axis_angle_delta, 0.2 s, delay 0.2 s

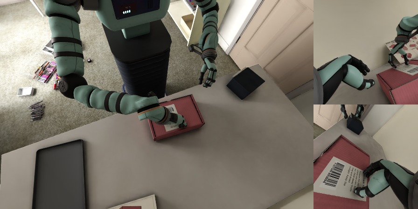R 523 -10 883, 1 1 -100, 45 89 1, 42, tips 13 12 104, 18 67 105, 4 66 105. L 414 176 935, 53 -53 -66, -79 -3 -61, 22, tips 13 -22 104, 18 -57 105, 3 -57 106. Base. Camera 656 -141 1473, -38 15 -91, 36 93 0

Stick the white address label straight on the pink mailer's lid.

right position: -0.4 -0.1 0.5; rotation: -0.57 0.80 0.19 0.8; gripper: 5.3; thumb: 0.0 -0.4 0.0; index: 0.0 0.2 0.0; middle: -0.1 1.4 0.2
left position: 0.2 0.0 -0.1; rotation: 0.33 0.94 -0.04 0.1; gripper: 4.5; thumb: 0.0 1.4 0.0; index: 0.0 -1.4 0.0; middle: 0.0 -1.3 0.0
base: 0.0 0.0 0.0
